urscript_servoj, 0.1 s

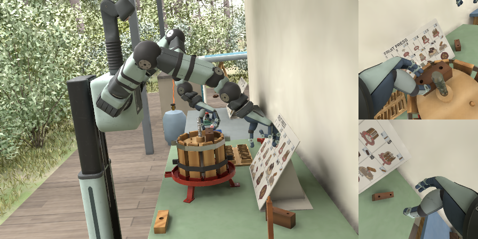R joints 140 37 15 89 29 -6 -40, 597 -388 292, -1 -12 -99, 100 -6 0, 57, tips 13 4 105, 20 74 105, 5 74 105, -8 34 55. L joints 134 7 54 127 39 24 30, 428 -37 265, -1 -37 -93, -100 3 -1, 33, tips 13 -14 104, 20 -59 106, 6 -59 106, -9 -36 47. Torso joints 756. Base. Camera 427 -1552 686, -8 97 -24, 99 6 -10
servoj([2.4411, 0.6400, 0.2623, 1.5522, 0.5067, -0.1133, -0.7012]) # right
rq_move(74) # right
set_thumb([0.013, 0.004, 0.105]) # right
set_index([0.020, 0.074, 0.105]) # right
set_middle([0.005, 0.074, 0.105]) # right
set_ring([-0.008, 0.034, 0.055]) # right
servoj([2.3323, 0.1185, 0.9354, 2.2249, 0.6866, 0.4162, 0.5227]) # left
rq_move(152) # left
set_thumb([0.013, -0.014, 0.104]) # left
set_index([0.020, -0.059, 0.106]) # left
set_middle([0.006, -0.059, 0.106]) # left
set_ring([-0.009, -0.036, 0.047]) # left
set_torso([0.756])
set_base([0.000, 0.000, 0.0000])

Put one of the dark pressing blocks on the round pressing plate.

servoj([2.3190, 0.6595, 0.2293, 1.5438, 0.3047, -0.0521, -0.9452]) # right
rq_move(73) # right
set_thumb([0.013, 0.004, 0.104]) # right
set_middle([0.006, 0.074, 0.105]) # right
set_ring([-0.009, 0.034, 0.055]) # right
servoj([2.4327, 0.1919, 0.9736, 2.2219, 0.7141, 0.2664, 0.4833]) # left
rq_move(120) # left
set_thumb([0.013, -0.009, 0.104]) # left
set_index([0.020, -0.067, 0.106]) # left
set_middle([0.006, -0.067, 0.106]) # left
set_ring([-0.009, -0.035, 0.050]) # left
set_base([0.000, 0.000, 0.0002])
